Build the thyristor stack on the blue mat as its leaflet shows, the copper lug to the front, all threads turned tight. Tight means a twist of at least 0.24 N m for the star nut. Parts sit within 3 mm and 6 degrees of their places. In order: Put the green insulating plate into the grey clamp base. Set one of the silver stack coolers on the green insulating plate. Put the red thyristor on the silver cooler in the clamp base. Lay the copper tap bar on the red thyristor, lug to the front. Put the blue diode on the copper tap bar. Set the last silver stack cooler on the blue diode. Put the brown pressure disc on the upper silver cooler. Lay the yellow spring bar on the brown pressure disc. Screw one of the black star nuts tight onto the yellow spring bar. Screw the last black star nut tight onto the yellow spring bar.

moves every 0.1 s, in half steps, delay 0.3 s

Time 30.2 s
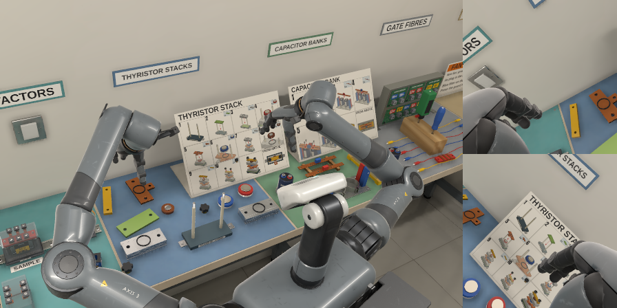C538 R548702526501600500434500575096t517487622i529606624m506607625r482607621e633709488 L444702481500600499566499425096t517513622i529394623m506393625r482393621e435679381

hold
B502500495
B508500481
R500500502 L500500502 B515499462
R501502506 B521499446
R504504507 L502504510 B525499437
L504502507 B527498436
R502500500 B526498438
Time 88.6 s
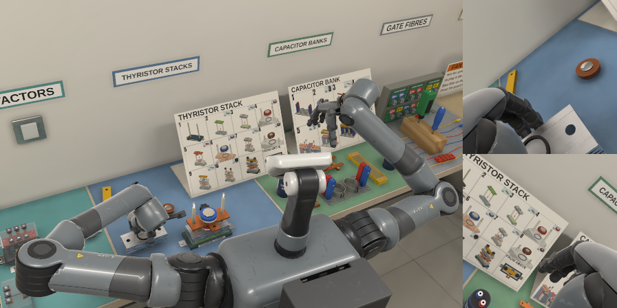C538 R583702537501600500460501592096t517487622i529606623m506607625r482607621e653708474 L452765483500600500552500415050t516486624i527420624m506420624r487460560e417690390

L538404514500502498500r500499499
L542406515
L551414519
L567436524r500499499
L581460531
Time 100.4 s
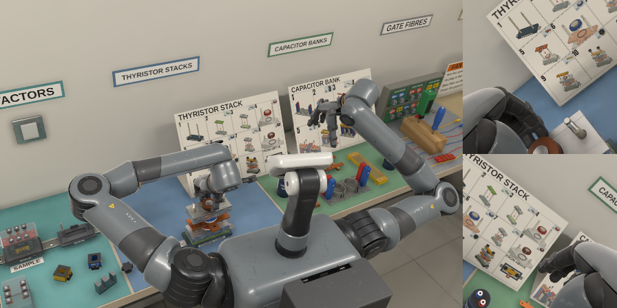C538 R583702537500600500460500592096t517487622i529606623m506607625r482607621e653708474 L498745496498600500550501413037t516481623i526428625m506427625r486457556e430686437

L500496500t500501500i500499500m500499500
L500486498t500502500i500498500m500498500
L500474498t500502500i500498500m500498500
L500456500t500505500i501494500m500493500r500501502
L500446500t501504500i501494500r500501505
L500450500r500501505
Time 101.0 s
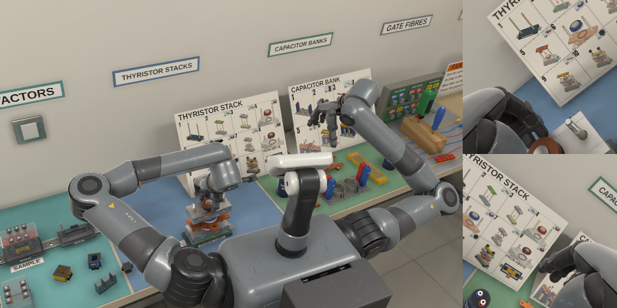C538 R583702537500600500460501592096t517487622i529606623m506607625r482607621e653708474 L498743496499600500550501413042t516484623i526425625m506425625r486457556e430685437

L500464500i500498500r500501505
L500482500r500501505
Lr500501505
hold
hold
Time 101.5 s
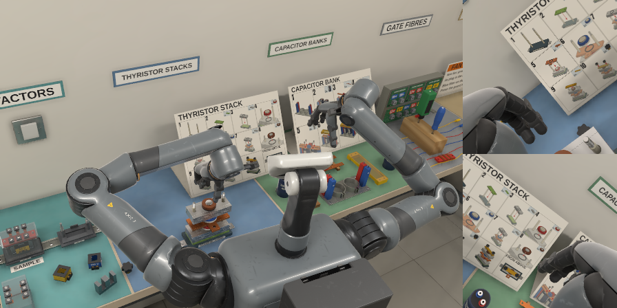C538 R583702537500600500460500592096t517487622i529606623m506607625r482607621e653708474 L498732496499600500550501413052t517488623i527419625m506419625r487458562e430681435

Lt500501500i500498500m500501499
Lt500506501i501492501m500511496
Lt500515501i501487501m500526481
Lt501520499i502481499m500533464
Lt501518497i502484498m500524461
hold
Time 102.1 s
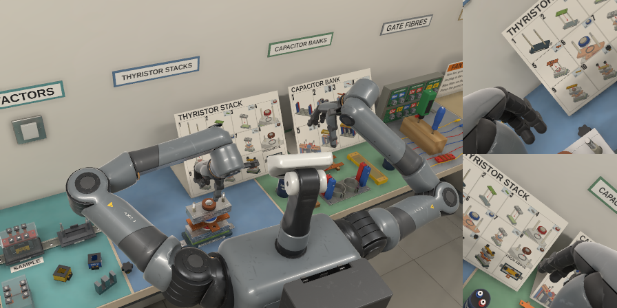C538 R583702537500600500460500592096t517487622i529606623m506607625r482607621e653708474 L498731496499600500550501413056t516492624i527413625m506426622r487459567e430681435

Lt500505499
Lm500501494
Lm500500495
hold
L488498503500496500500t500495501i499510501
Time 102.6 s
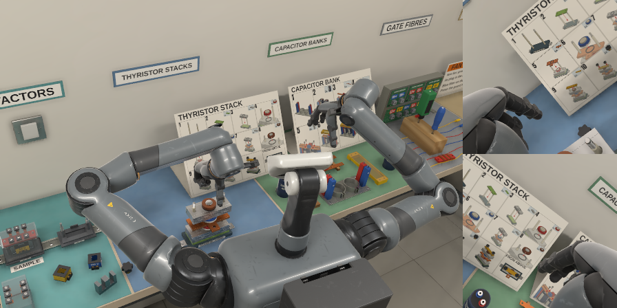C538 R583702537500600500460500592096t517487622i529606624m506607625r482607621e653708474 L498731496499600500550501413071t517513622i529395624m506457579r487459567e430681435

L472496510500488500500t500489502i499515502
L451496517500478500500t500489501i499514498
L430496526500470498500t499489499i499511492
L415494531500466498500t500489494i500511486
L411494532500464500500t500487486i499511487
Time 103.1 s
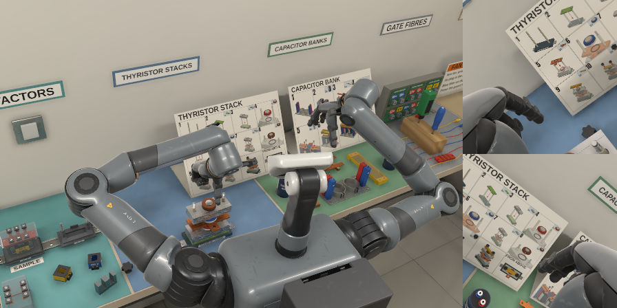C538 R583702537500600500460500592096t517487622i529606624m506607625r482607621e653708474 L494731498499600500555501417057t517505624i528407625m506456575r487459567e429681433

L411494532502462502500t500488486i499509492
L413494534502462502500t500490490i500503497
L411494534500464500500t500497496i500503499
L411494532500464500500t500497499
L412498530500462500500
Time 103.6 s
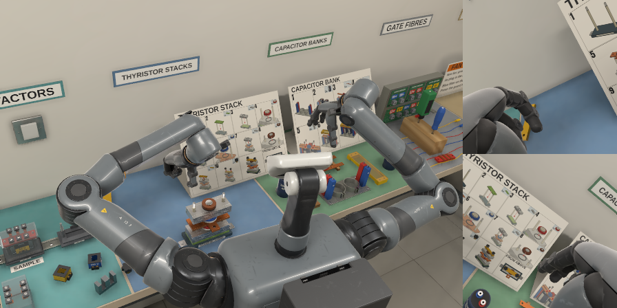C538 R583702537500600500460500592096t517487622i529606623m506607625r482607621e653708474 L471729506499600500579500439028t517485610i527425609m506456575r487459567e426682429

L419508530500464500500t500495499i500503499m500500498r500500498
L423520530500464502500t500500499i500501500m500500501r500501500
L428534526500464502500t500500501i500499501m500500501r500500501
L434548525502464500500t500501501r500500501
L438560524502462500500
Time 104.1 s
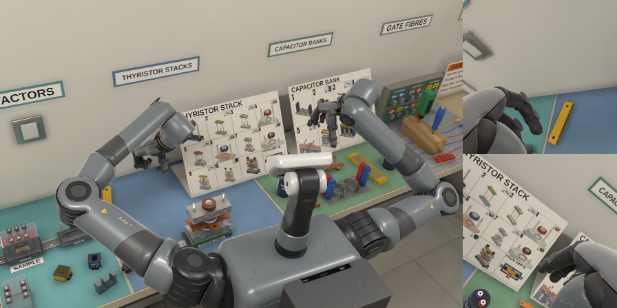C538 R583702537500600500460500592096t517487622i529606624m506607625r482607621e653708474 L447730514500600499595500470021t517480607i526428608m506456574r487459566e427683430

L439568522500462500500
L441570521500464502500
L443570521502464502500
L443570521502464500500
L443570521500464500500
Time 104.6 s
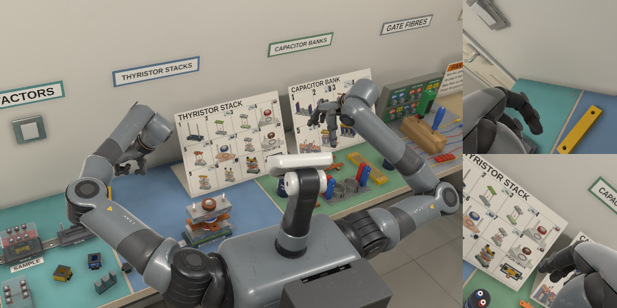C538 R583702537501600500460500592096t517487622i529606623m506607625r482607621e653708474 L430745521500600499600500505022t517480608i526427609m506456575r487460567e430691438

L447566520500466500500
L456556516502472502500
L468540511500480502500
L479522507500488502500
L492508502
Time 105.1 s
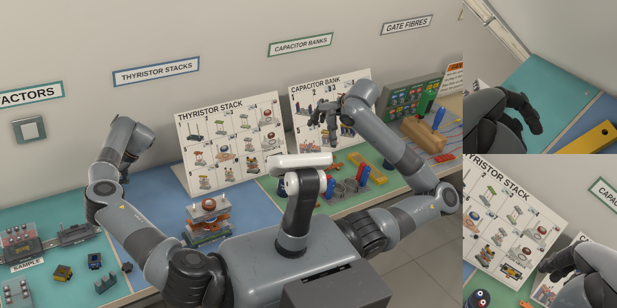C538 R583702537501600500460500592096t517487622i529606623m506607625r482607621e653708474 L415763526501600500593499537023t517481608i526427609m506456575r487460567e438702448

hold
hold
hold
L498514502
L497528505
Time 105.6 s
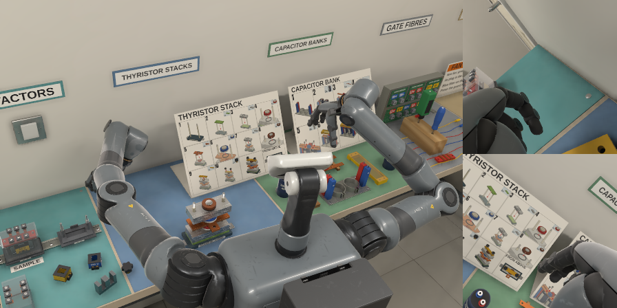C538 R583702537500600500460500592096t517487622i529606624m506607625r482607621e653708474 L411767527500600500590500544023t517481608i526427609m506456575r487460567e440704451

L498536502
L498536500
L500536500
L500536500
L500534500
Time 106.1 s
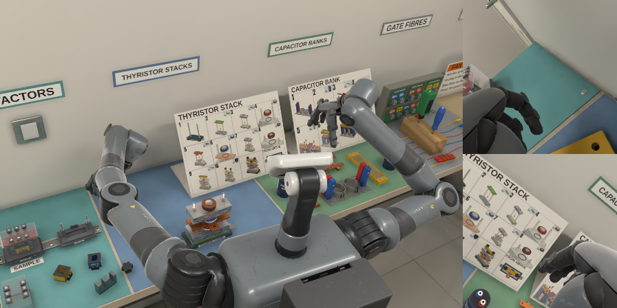C538 R583702537500600500460500592096t517487622i529606623m506607625r482607621e653708474 L411772528500600500590500544023t517481608i526427609m506456575r487460567e442706452

L500530500
L500516500
hold
hold
hold
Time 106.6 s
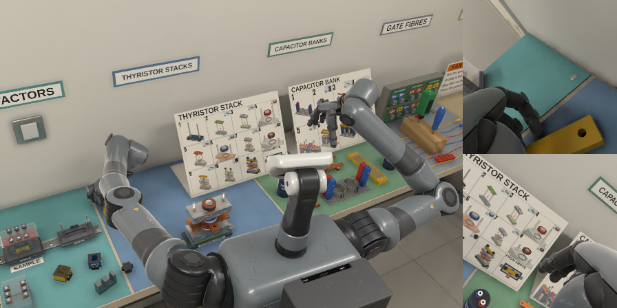C538 R583702537500600500460500592096t517487622i529606623m506607625r482607621e653708474 L411782528500600500590500544022t517481608i526427609m506456575r487460567e444711453

L500504500t500495500i500505500
L500504500500500498500
L500502500i500505500
Li500505500
Li500505500
Lt500498500i500505500
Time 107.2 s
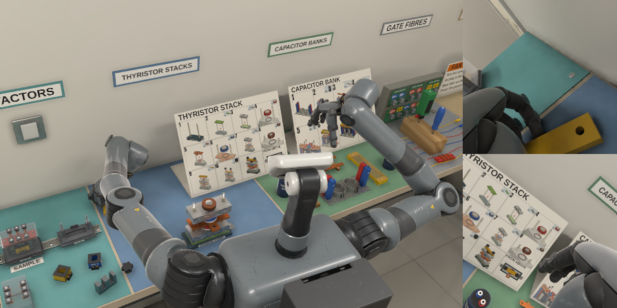C538 R583702537500600500460500592096t517487622i529606624m506607625r482607621e653708474 L411782528500600500590500544016t517476608i526432609m506456575r487460567e444711454

Lt500500499i500501499
Lt501497498i500503498m500500498r500500498
Lt501494498i500505497m500500497r500500497
Li500506498m500500497r500500497
Lt500494499i499508498m500500497r500500497
Lt500494498m500500497r500500497
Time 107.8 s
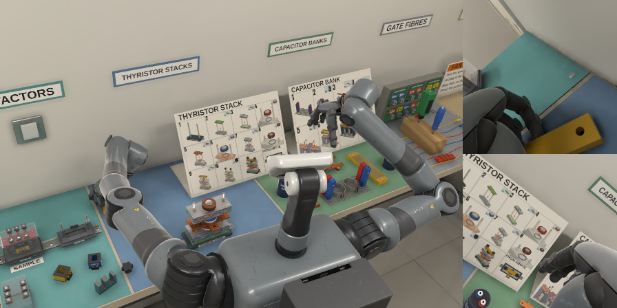C538 R583702537500600500460500592096t517487622i529606623m506607625r482607621e653708474 L411782528501600500590499544013t517475607i526435608m506456574r487460566e444711454

L500502500m500500497r500500497
L500490500t501493498m500500497r500500497
L500474500
L509452496502506500500t501494498i499508496m500500497r500499497
L532434487502516500500
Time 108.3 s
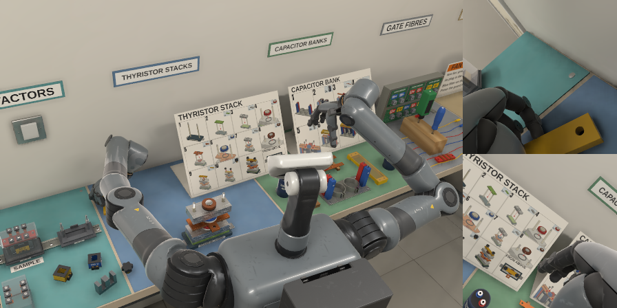C538 R583702537500600500460500592096t517487622i529606624m506607625r482607621e653708474 L411782528500600500590500544012t517474607i526435609m506456569r487460561e444711453

L552426478500526500500m500500497
L564430473500532500500m500499498r500499499
L570436474500536500500
L572438474500536500500
L572438474500536500500
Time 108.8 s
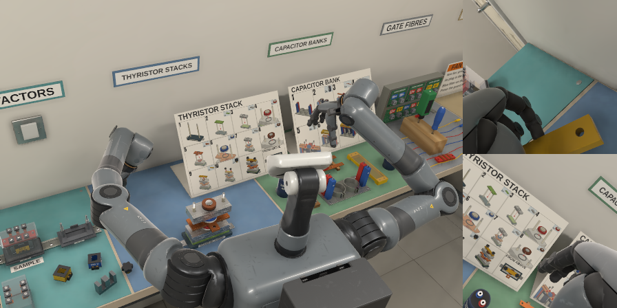C538 R583702537501600500460501592096t517487622i529606623m506607625r482607621e653708474 L419768525500600500595500530012t517474608i526435609m506456565r487459557e434701444

L572436474498536498500
L574436473498536498500
L574438471500536500500
L574442471500536500500
L574448473500536500500
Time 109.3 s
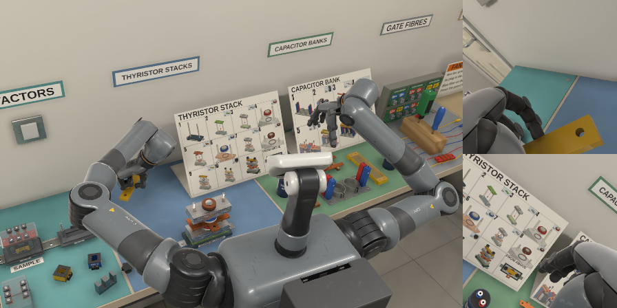C538 R583702537500600500460501592096t517487622i529606623m506607625r482607621e653708474 L438752518500600500600500497012t517474608i526435609m506455564r487458557e428691435

L578456472498536500500
L581468470498536500500
L585478469500536498500
L587490466500536498500
L587494468500536500500
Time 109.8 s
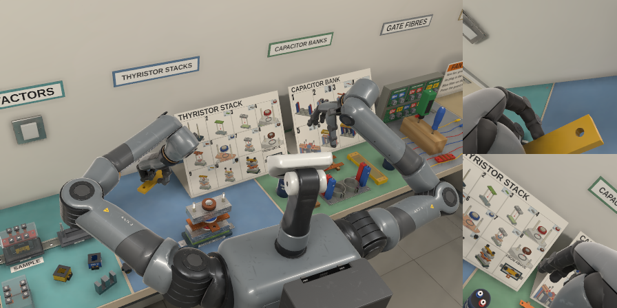C538 R583702537501600500460501592096t517487622i529606624m506607625r482607621e653708474 L458738511499600500593501464012t517474608i526435609m506455564r487458557e427684431

L585498469500534500500
L575498471500530498500
L564498475500526498500
L547498481500518500500
L532500487500512500500
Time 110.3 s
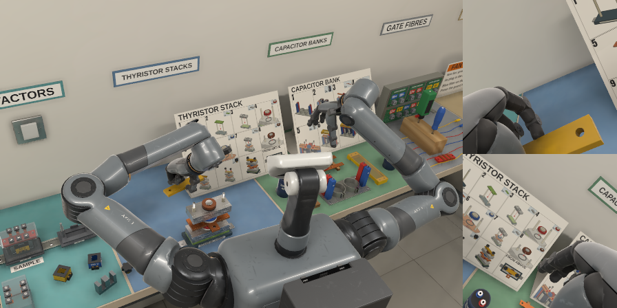C538 R583702537501600500460501592096t517487622i529606624m506607625r482607621e653708474 L482737502500600500576500435012t517474608i526435609m506455564r487458557e429683434

L517498494500508500500
L508498498
hold
hold
L509502494
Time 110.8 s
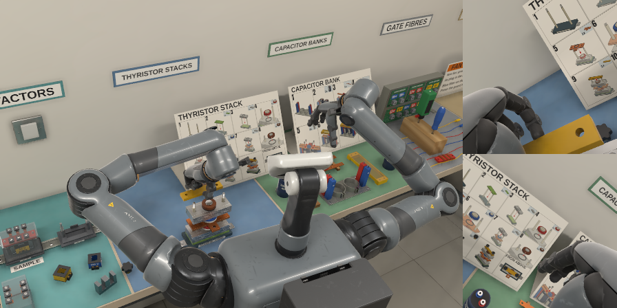C538 R583702537500600500460500592096t517487622i529606623m506607625r482607621e653708474 L491737499500600500567500426012t517474608i526435609m506455564r487458557e430682436

L520504489498498500500
L524506488
L522506489498498502500
L515508493
L507510496
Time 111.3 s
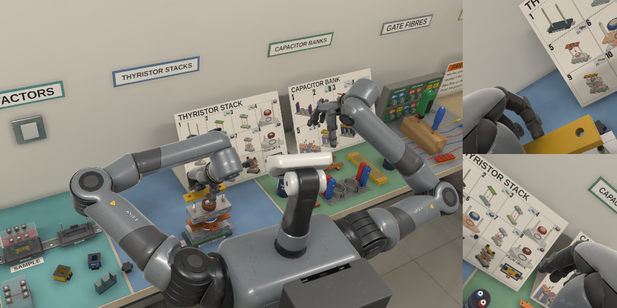C538 R583702537501600500460500592096t517487622i529606623m506607625r482607621e653708474 L495738497500600499567500426012t517474608i526435609m506455564r487458557e432683439

L502510498
L500508498
L500504500
hold
hold
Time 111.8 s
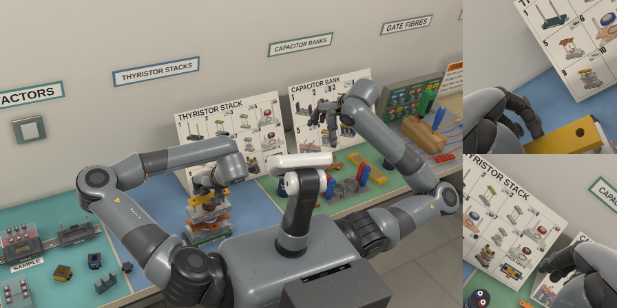C538 R583702537501600500460500592096t517487622i529606623m506607625r482607621e653708474 L497741496499600499568500426012t517474608i526435609m506455564r487458557e434684441

L500498498
L500500498
L500506498
L500514500t502494498i499509495m500500499r500499500
L500518500500502502500
L500516500t502496499i500507497
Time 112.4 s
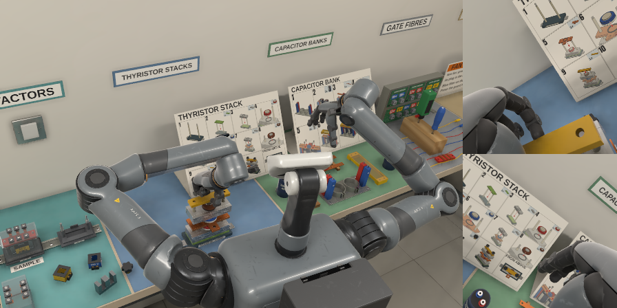C538 R583702537500600500460500592096t517487622i529606624m506607625r482607621e653708474 L497741496499600499568500426012t516474608i526435609m506455564r487458557e434684441

L500508498t500498499i500502499m500500501r500501500
Lt499500500i500499500m500500501
Lt499501500i500499500
L500500500t500503500i500498500
Lt500504501i500498500
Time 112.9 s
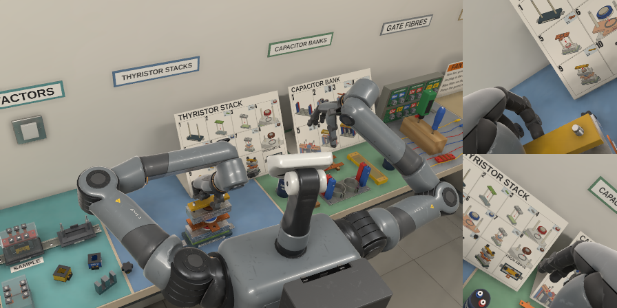C538 R583702537500600500460500592096t517487622i529606623m506607625r482607621e653708474 L497745496498600499567501426013t517474608i526435609m506455564r486458557e434685441

Lt500506500i500494500m500500502r500500502
Lt501503500m500501505r500501505
Lt501501499m500501507r500502506
Li500499499m500501507r500501506
L500498500m500500505r500500505
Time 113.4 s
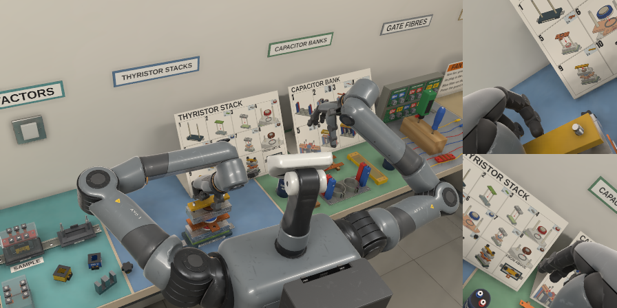C538 R583702537500600500460500592096t517487622i529606623m506607625r482607621e653708474 L497745496498600499567501426022t516480608i526428610m506456566r487458559e434685441

L500494500m500500503r500500503
L500484500r500500502
L500472500m500500501
L500456498
L500446498
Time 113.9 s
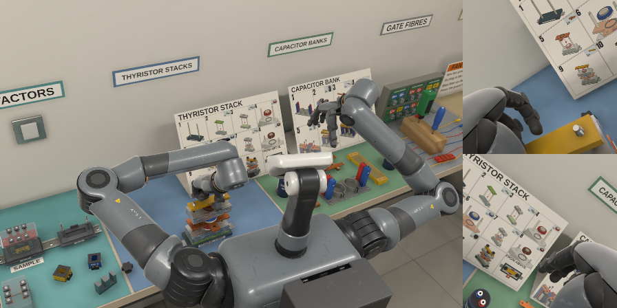C538 R583702537500600500460500592096t517487622i529606623m506607625r482607621e653708474 L497743496498600499567501426021t517480608i526427609m506457574r487460566e434685441

L500450500
L500464500
L500482500
L500494500
hold
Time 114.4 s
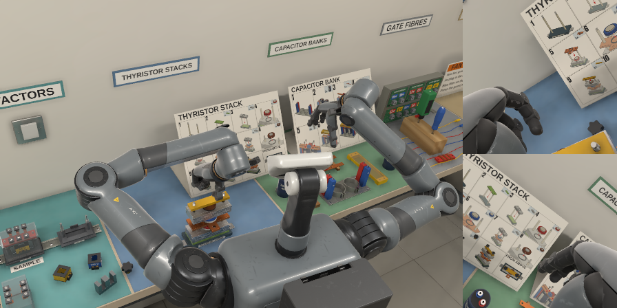C538 R583702537500600500460500592096t517487622i529606623m506607625r482607621e653708474 L497731496498600499567501426021t517480608i526427609m506457575r487460567e434680439

hold
Lt500500501i500499502
Lt500505508i501493510
Lt499516515i501480516
Lt500527513i502474512
Lt501525506i502481504
Lt501516500i501491500
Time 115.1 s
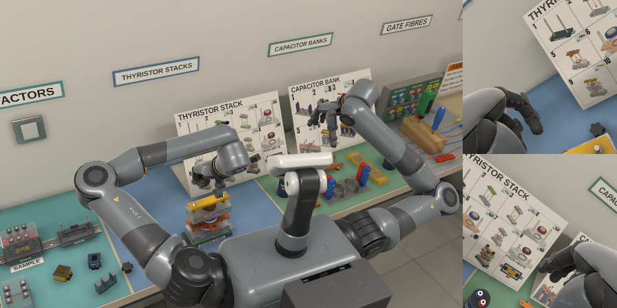C538 R583702537500600500460500592096t517487622i529606624m506607625r482607621e653708474 L497731496498600499567501426027t517483613i527422617m506457575r487460567e434679439

Li500495499
Lt500503499
hold
hold
L500498518498492500500t500496501i500505501
L499494541497484503500t500490501i499510501e528486526
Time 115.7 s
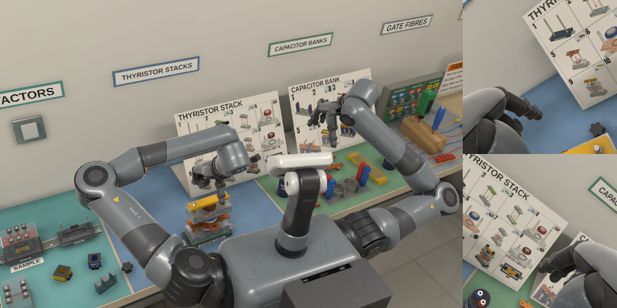C538 R583702537500600500460500592096t517487622i529606623m506607625r482607621e653708474 L497731496498600499567501426070t517512622i529395624m506457575r487460567e434679439

L500492564493478506500t500485501i499511500e551462536
L501492580491472506500t499486500i499509499e567458544
L502498582491468506500t499487500i499509499e576466549
L500508574491466506500t500486500i499512500e580474546
L497522560491466506500t500493500i499513500e577488542
